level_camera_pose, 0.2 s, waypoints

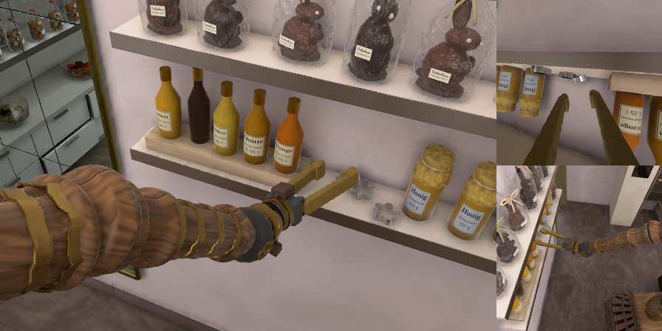R 221 623 720, 63 19 75, -77 27 58, 58. Camera 701, 3 64 76, 100 -4 0
R555656430563519575423527558058

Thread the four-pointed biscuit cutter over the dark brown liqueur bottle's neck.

R556657431
